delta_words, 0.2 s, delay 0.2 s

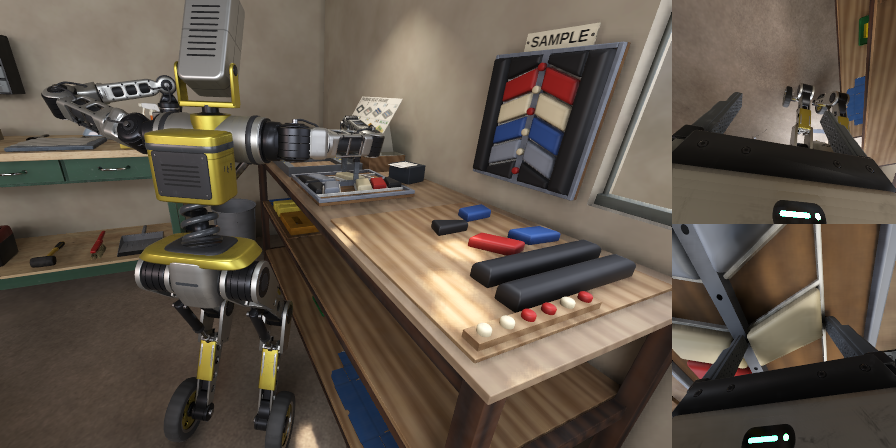R 70 324 1317, 3 100 -7, -38 7 92, 110. L -583 207 1173, 0 100 0, 99 0 -14, 110. Base. Camera 364, 1 39 92, 100 -3 0

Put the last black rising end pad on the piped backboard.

R up 13 near 1 tipaway 0 close 1 L right 0 B500500500
